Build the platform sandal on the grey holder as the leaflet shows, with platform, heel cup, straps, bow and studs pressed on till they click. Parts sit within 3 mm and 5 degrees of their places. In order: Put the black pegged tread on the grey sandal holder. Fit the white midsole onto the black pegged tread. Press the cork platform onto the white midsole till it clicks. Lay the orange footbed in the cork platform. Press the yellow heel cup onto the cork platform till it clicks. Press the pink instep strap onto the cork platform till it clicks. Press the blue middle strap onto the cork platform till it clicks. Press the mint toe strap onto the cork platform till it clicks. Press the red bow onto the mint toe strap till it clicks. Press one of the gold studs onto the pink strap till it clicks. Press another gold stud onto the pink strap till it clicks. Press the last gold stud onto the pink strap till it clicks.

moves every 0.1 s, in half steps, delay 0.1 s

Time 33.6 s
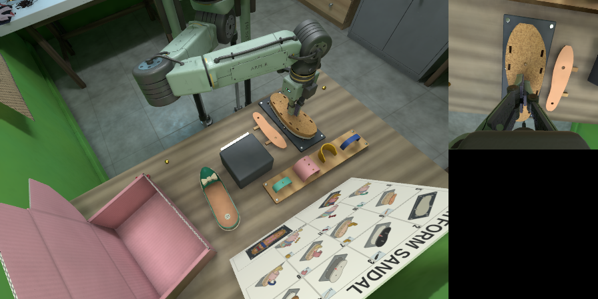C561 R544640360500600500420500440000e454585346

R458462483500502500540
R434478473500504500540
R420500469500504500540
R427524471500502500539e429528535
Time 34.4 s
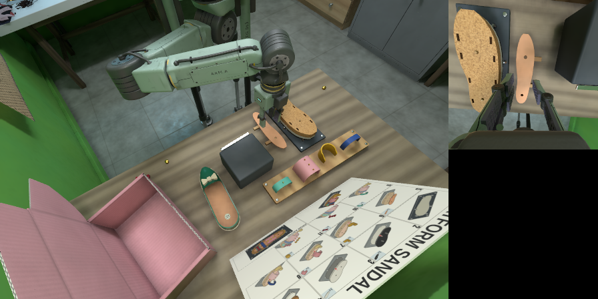C561 R523639352500600500418500443041e433589356

hold
R500500500
hold
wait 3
R501512502
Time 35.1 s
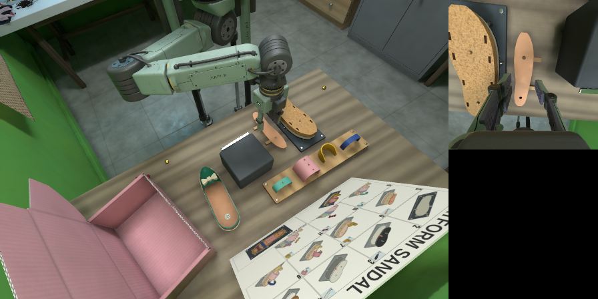C561 R523642352500600500418500443045e433591356

R501522502
R500528500
R500528500
R500522500
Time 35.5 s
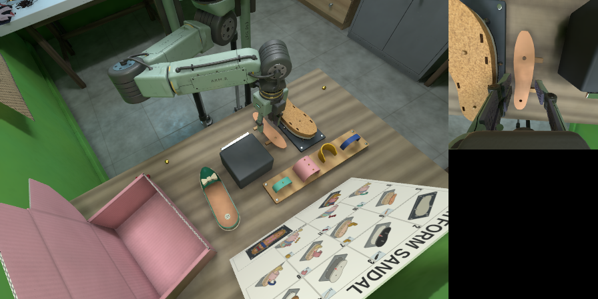C561 R523645352500600500418500443045e433593356

R500514500
hold
hold
R500500500500500500486
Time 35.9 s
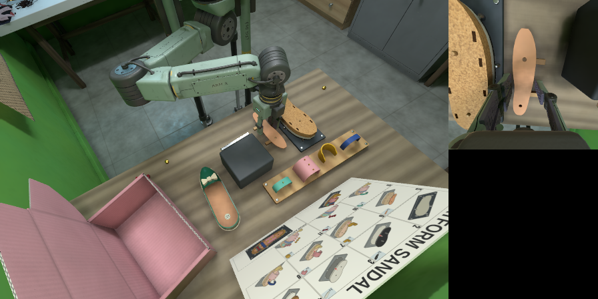C561 R523649352500600500418500443045e433595356

hold
hold
hold
hold
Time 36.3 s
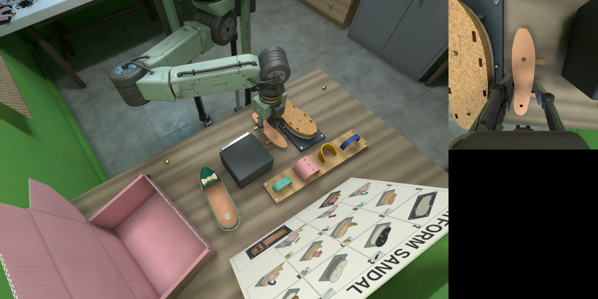C561 R523649352500600500418500443038e433595356

hold
hold
R500500500500500500490
hold
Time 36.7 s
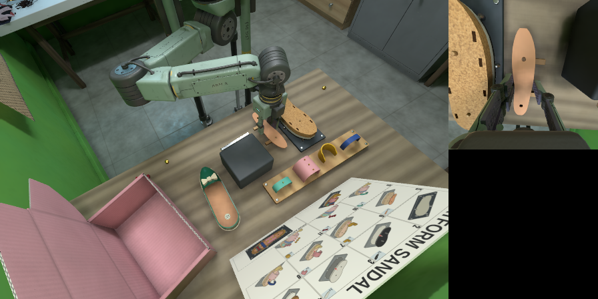C561 R523649352500600500418500443037e433595356

hold
hold
hold
R500488500
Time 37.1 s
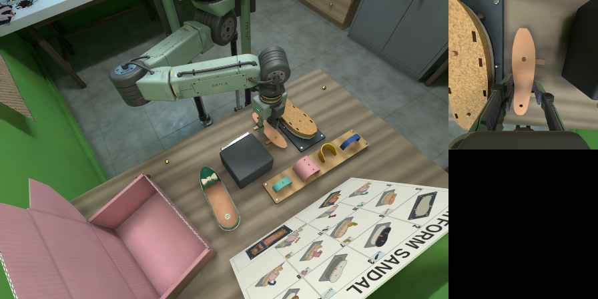C561 R523649352500600500418500443037e433595356

R500472500
R507448504e508466500
R519430509
R546436522
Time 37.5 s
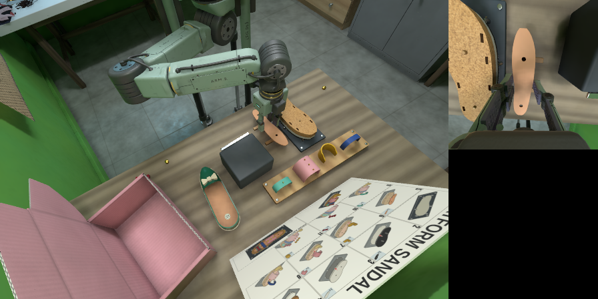C561 R523643352500600500418500443037e433591356

R571456536
R580484540e581468464
R573504537e575478470
R546520522
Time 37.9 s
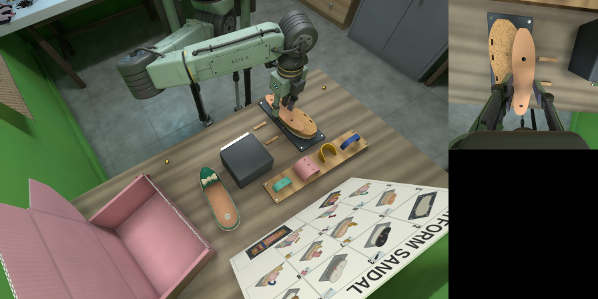C561 R536633359499600500418500443037e447583350

R519526509
R504518501
R500506500
hold
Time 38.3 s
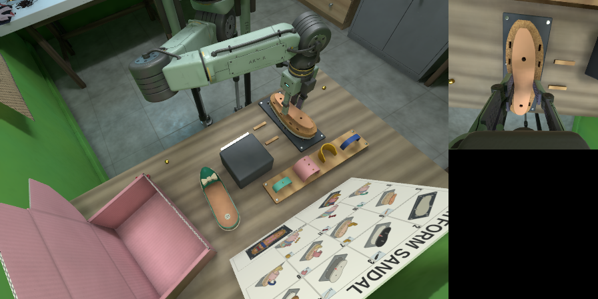C561 R542637362500600500418500443037e453583347

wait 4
R500502500500502500500
R500504500500504500500
R500504500501504502500
R500504500
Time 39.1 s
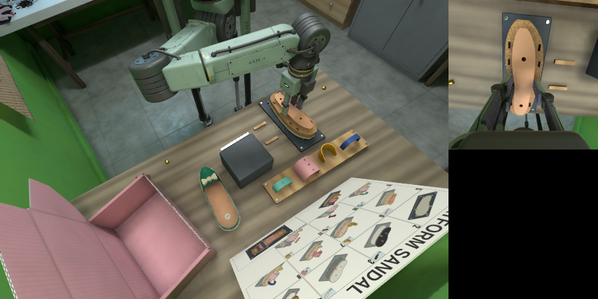C561 R542638362500600500417500444037e453583347

R500506500
R500508500
R500508500
R500506500
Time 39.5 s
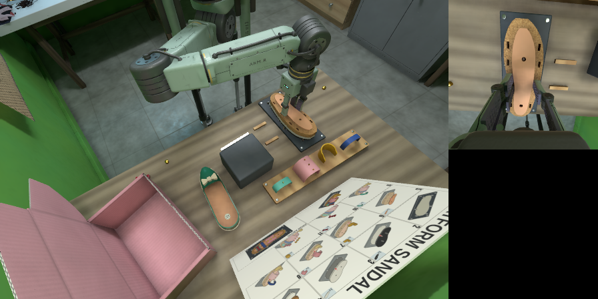C561 R542639362499600500417500445037e454583347

R500504500
hold
hold
R500500500502500499510
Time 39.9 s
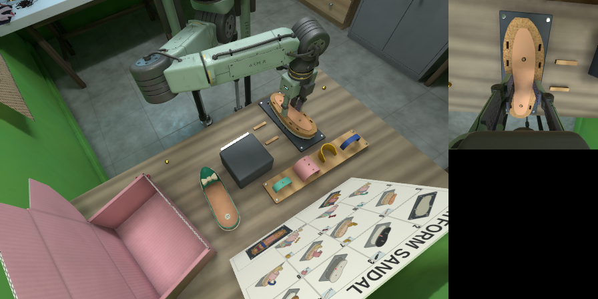C561 R542640362499600500417500445037e454584347

hold
R500500500500500500500
hold
hold
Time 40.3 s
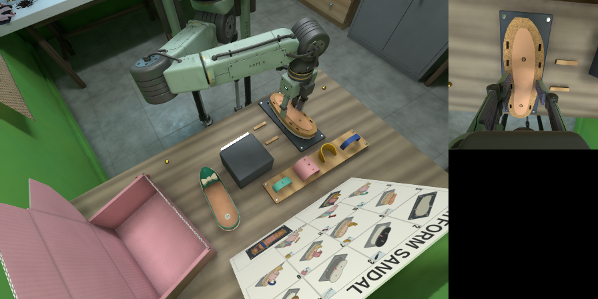C561 R542640362500600501417500445047e453584347

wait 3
R500488500
R503476497
R511464480
R522460460500502500518
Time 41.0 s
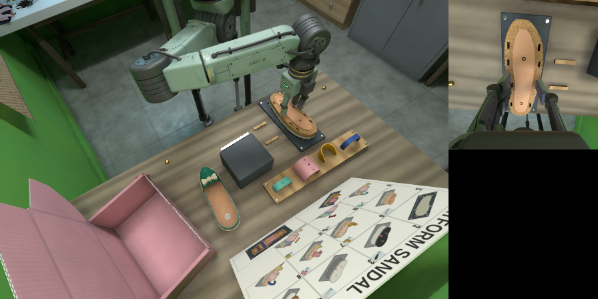C561 R542637362500600501417500445047e454583347

R536472438e534482495
R546490420500504500500
R552498412498504501500
R551500415498504501500
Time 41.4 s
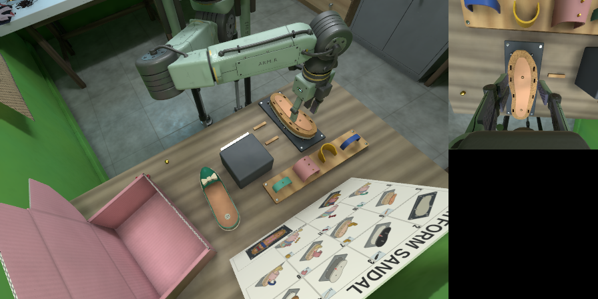C561 R550631349500600501416500446059e460581346

R551502415498504499500
R550504413e555504488
R546510420498502499500e554504491
R540514435498504499500e548508493
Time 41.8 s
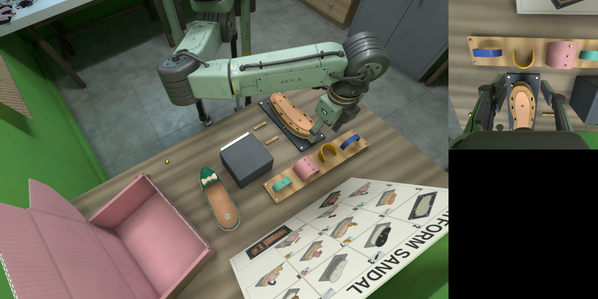C561 R560631331500600501414500449065e472582343

R524522460
R509524481
R503516495
hold
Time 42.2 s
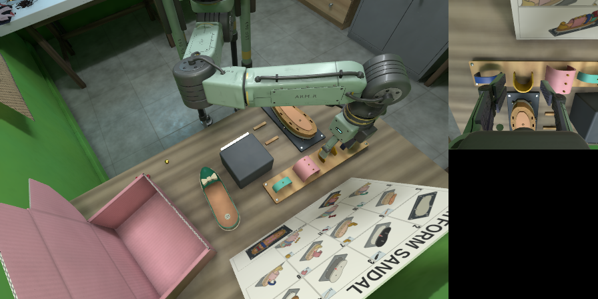C561 R566635322500600501413500450065e479585342

hold
hold
hold
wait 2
R498512501
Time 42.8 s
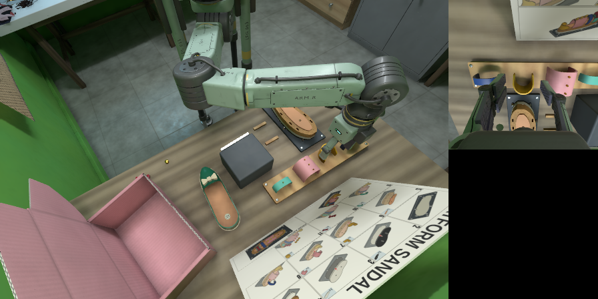C561 R566636322500600500413500450065e479585342

R499522502
R499530502
R500530500
R500532500
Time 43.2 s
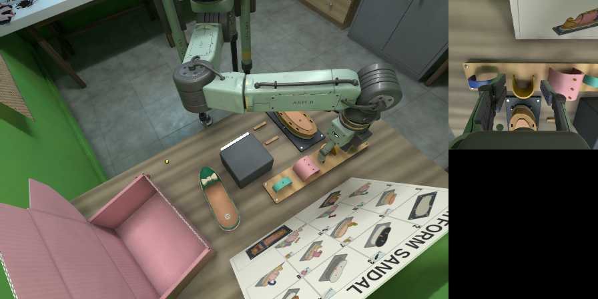C561 R566641322500600500413500450065e478587341

R500530500
R500522500e502502499
R499512498e500498500
R500506500
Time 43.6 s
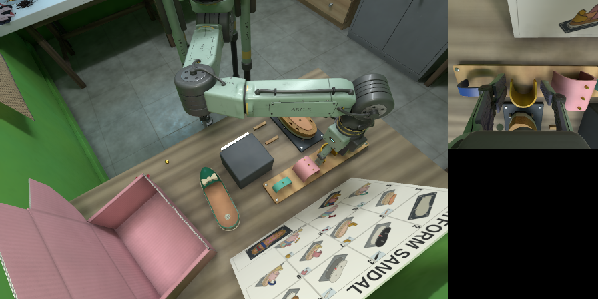C561 R566646322500600500413500450065e478590341

R500502500500500500500
hold
R500498500500500500469
R500500500
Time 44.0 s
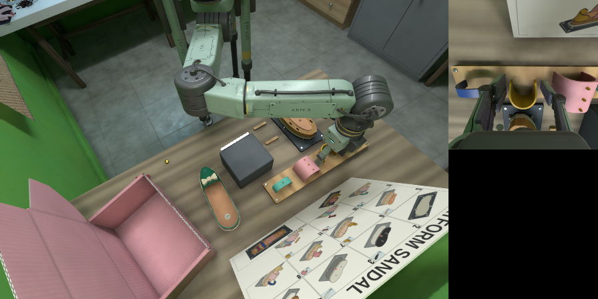C561 R566647322500600500413500450065e478590341

hold
hold
hold
hold
